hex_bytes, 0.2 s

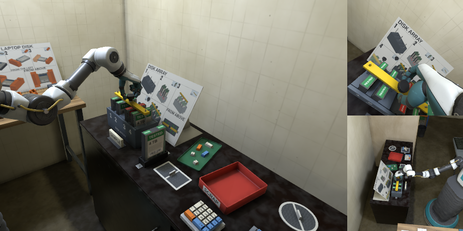R -176 439 958, -1 100 0, 71 0 70, 37, tips 16 22 124, 24 75 125, 5 74 125, -9 40 62, -21 40 56. Base. Camera 638, 3 48 87, 100 -6 0

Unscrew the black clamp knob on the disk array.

8068048018087F8D0D9708027E480080080080080080080080180081A7FA803814800800800
